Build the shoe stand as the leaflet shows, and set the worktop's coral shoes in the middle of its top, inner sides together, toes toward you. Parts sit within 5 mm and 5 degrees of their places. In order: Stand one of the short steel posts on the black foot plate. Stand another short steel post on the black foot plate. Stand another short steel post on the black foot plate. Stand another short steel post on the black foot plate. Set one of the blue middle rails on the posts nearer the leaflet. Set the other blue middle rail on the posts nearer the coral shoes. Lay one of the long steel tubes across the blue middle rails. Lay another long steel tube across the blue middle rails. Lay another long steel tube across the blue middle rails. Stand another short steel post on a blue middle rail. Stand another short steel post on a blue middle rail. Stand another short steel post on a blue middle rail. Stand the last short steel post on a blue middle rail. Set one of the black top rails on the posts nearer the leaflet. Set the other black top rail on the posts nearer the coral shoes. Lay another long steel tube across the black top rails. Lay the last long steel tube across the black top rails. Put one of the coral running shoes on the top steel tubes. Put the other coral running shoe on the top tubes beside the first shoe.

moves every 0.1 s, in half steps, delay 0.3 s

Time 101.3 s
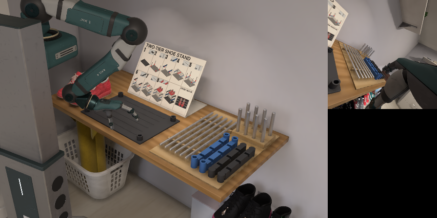C528 R462688576547588499588453490096t515488623i521606624m504606625e474592571

hold
B495500500
B482500500
B467500500
B455500499
B450500499
B452500499
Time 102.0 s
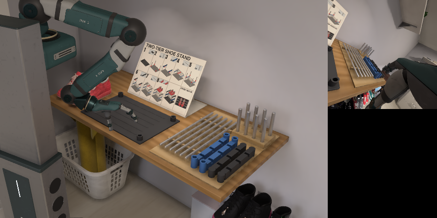C528 R460689572547588499588453490096t515488623i521606624m504606625e473592568

B461500500
B475500500
B490500498
B499500491
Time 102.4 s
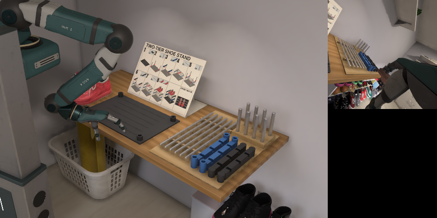C528 R450688552547588499588453490096t515488623i521606624m504606625e463592549

B501500478
B501500464
B500500452
R500500498 B500500442
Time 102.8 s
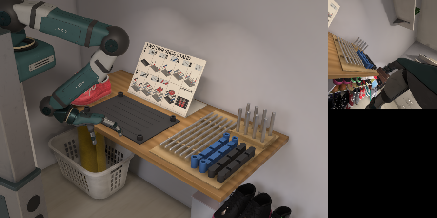C528 R449688548547588498587453488096t515488623i521606624m504606625e460592543

B500500434
B500500429
B500500426
B500500426
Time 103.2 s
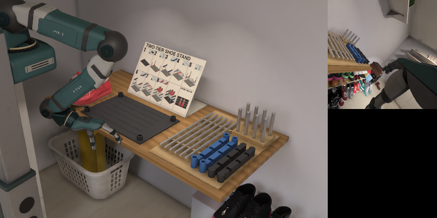C528 R449688535546588491584453475096t515488623i521606624m504606625e460592530

B500500429
B500500433
B500500441
B500500451
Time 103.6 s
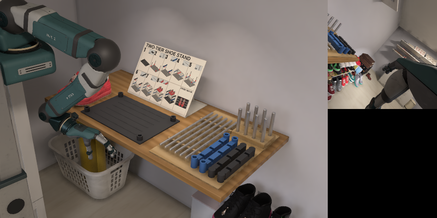C528 R447688517543588481577453457096t515488623i521606624m504606625e457592511

B500500463
B500500476
hold
R500500502 B507500499
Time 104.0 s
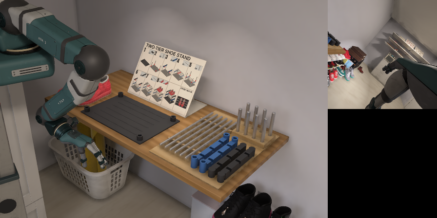C528 R443688505539588474568453444096t515488623i521606624m504606625e451592495

B520500501
R504500502 B534500501
B545500501
B554500501
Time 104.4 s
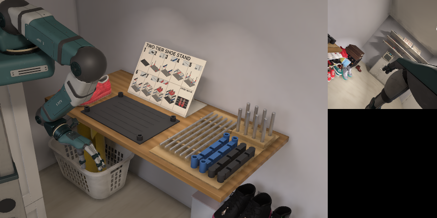C528 R443688504539588473567453442096t515488623i521606624m504606625e450592492

B558500501
B559500501
B555500501
B546500501
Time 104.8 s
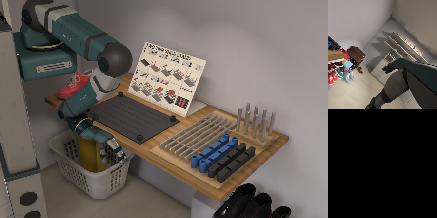C528 R462688514539588473567453443096t515488623i521606624m504606625e466592502

B535500501
B522500500
hold
hold
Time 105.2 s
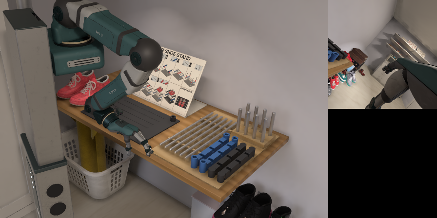C528 R482688525539588473567453443096t515488623i521606624m504606625e487592513

hold
hold
hold
hold
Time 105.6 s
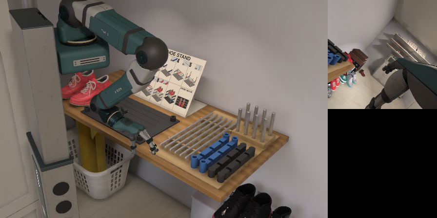C528 R484688527539588473567453443096t515488623i521606624m504606625e492592516

hold
Ri501500500m501500500
Ri502500500m502500500
Ri502500500
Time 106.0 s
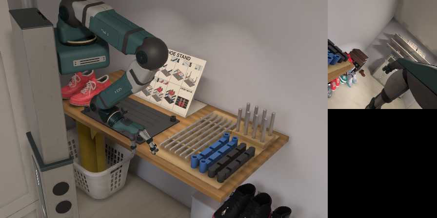C528 R485688527539588473567453443096t515488623i521606624m504606625e492592516

hold
hold
hold
hold
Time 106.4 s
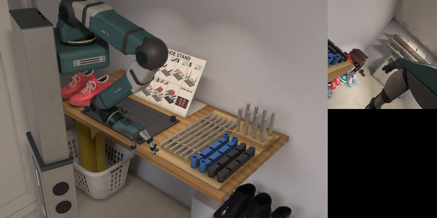C528 R485688527539588473567453443096t515488623i523605624m506606625e492592516

R514514495500498502500t500508501i500489501m500492500
R535528488502496504500t500511501i500485501m500488500
R557540485504492504500t500514501i501487500m500488500
R575546486504488506500t500512500i501489500m500488500
R589544485504486506500t500512500i500488500m500488500
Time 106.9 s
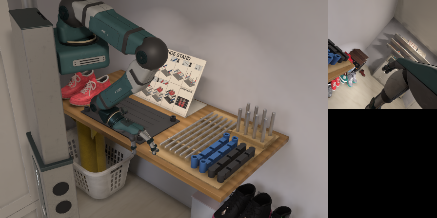C528 R486690526539588473568453443096t515490624i523602625m506604625e492592516

R595536487504486508500t500512500i500488500m501488500
R601526489504486508500t500512500i500488500m501488500
R600518495504486508500t500511500i500489500m500488500
R604508499504486506500t500509500i500495500m500489500
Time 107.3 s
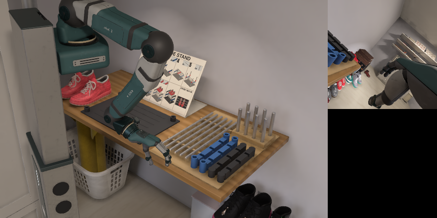C528 R501699523537590478574457448065t515506624i524584625m506588625e497588521

R606498501504486506500t500504500i500496500m500495500
R606490505504486508500t500503500m500497500
R606482509504488508500t500499500i500499500
R605472515504488506500t500505499i500497499m500496499
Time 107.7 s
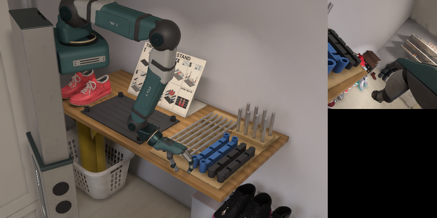C528 R523704522534593484581463455037t515520625i524571625m506573625e502581528

R603466521502488506500t500503500i500499500m500499500
R599460523502488506500t500504499i500498499m500498499
R595456527502488506500t500500501i500501500m500501500
R593452531502488506500
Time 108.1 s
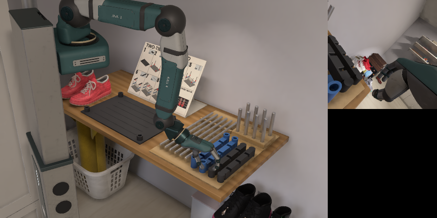C528 R546701523530595490587468463032t515522624i524569625m506569625e505572536

R588448533502488506500
R584442536502488506500
R582440540502490506500t500500499
R580440542502490506500
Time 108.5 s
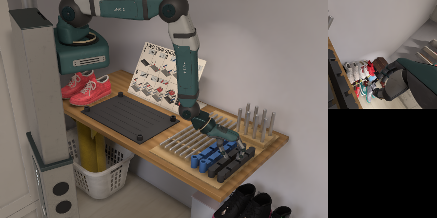C528 R567692529526596493592473471029t515524625i524568625m507569625e507563543

R576438544502490506500
R574434550500488506500
R569434552500488506500
R563436551502490504500
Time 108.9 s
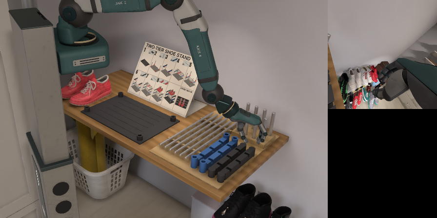C528 R585679537522598496595478478030t515524624i524569625m507569625e508555550

R561434555502490504500
R559432559500490506500
R557432565500488506500
R553432567500490506500
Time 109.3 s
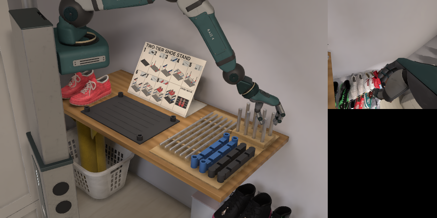C528 R600665548517598498597482486030t515524624i524569625m507569625e508550556

R549436569500490506500
R544438574500488506500
R540440578500488506500
R536440584500488506500
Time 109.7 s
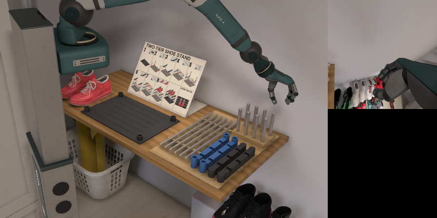C528 R613650561513599500599487494030t515524624i524569625m507569625e507548563

R528444588500488506500
R519450591500486506500
R513456593500486506500
R506466584500488506500
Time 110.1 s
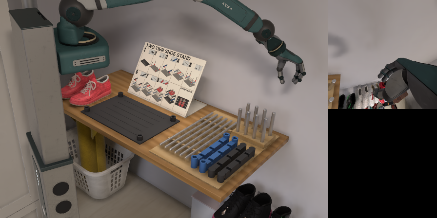C528 R621637578508600500600492503030t515524624i524569625m507569625e508550570

R500472572500490506500
R495480556500492504500
R494488538500494502500
R497494520500498502500
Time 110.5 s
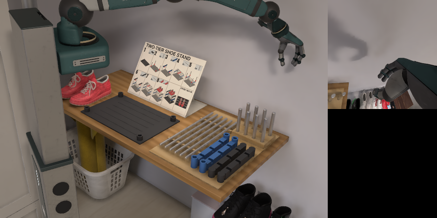C528 R624627597503600500599497513030t515524624i524569625m507569625e509556578

R500498506
hold
hold
hold
